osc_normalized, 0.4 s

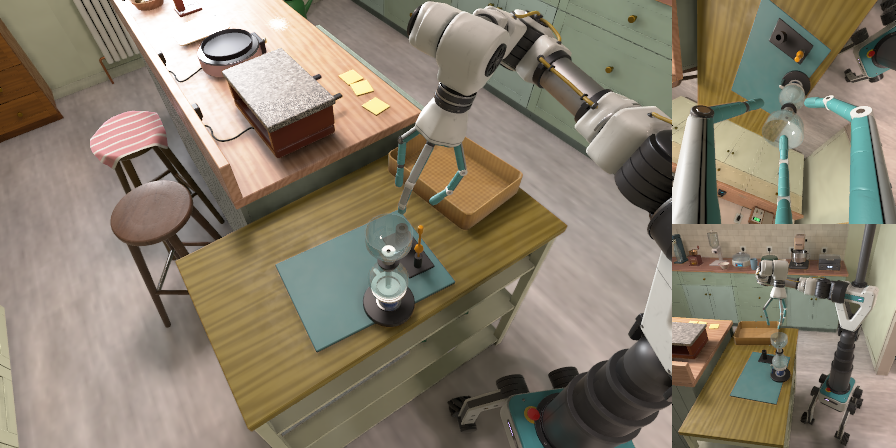R 418 -308 330, 27 6 -96, -38 92 -5, 71, tips 0 -41 200, 37 21 200, -37 21 200. Base. Camera 566 226 955, 0 -62 -78, -99 11 -9

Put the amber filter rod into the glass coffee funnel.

[-0.149, -0.149, -0.258, 0.190, -0.053, -0.411, 0.58, 0.000, 0.098, 0.001, -0.077, -0.045, 0.001, 0.083, -0.045, 0.001, 0.000, 0.000, 0.000]
